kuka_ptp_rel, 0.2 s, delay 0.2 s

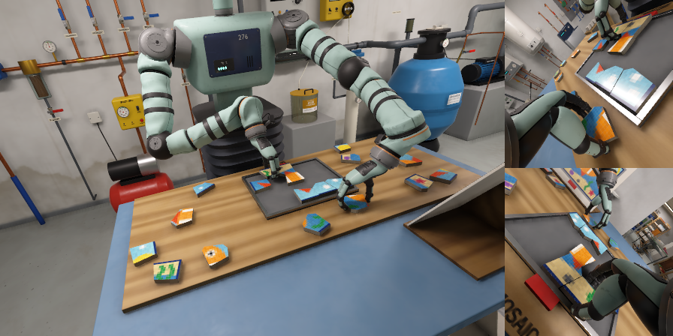R joints 31 18 -60 118 43 -120 108, 341 2 33, -8 3 -100, 99 9 -7, 38, tips 13 12 105, 17 63 105, 3 63 105. L joints 64 26 -52 37 126 -86 -63, 570 131 26, 0 -1 -100, 13 99 -1, 51, tips 12 -5 105, 18 -69 105, 3 -68 106. Torso joints 281. Base. Camera 999 -242 434, -85 24 -48, 33 94 -10

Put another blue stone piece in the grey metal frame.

R: PTP_REL {A1 -0.11, A2 -0.33, A3 0.65, A4 0.53, A5 0.67, A6 -1.19, A7 0.01}
R: GRIP(46.4)
R: SET_thumb({thumb_x -0.1, thumb_y -3.4, thumb_z 0.0})
R: SET_index({index_x 0.1, index_y 3.8, index_z 0.1})
R: SET_middle({middle_x 0.0, middle_y 5.0, middle_z 0.1})
L: GRIP(36.7)
